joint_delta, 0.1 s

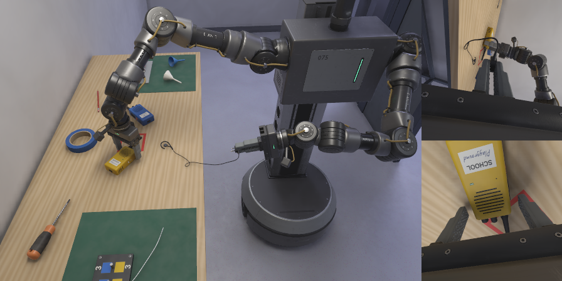R joints -5 114 -34 82 -53 29 -62, 282 -762 27, 0 0 -100, -55 -84 0, 84. L joints 62 -15 -74 87 -29 -17 -27, 382 -369 124, -2 -97 -23, -2 -23 97, 8. Torso joints 642. Camera 1057 -476 820, -72 2 -70, 4 100 -2

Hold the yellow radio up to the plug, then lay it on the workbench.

R500492498502505490502500 L500500500501500500500492
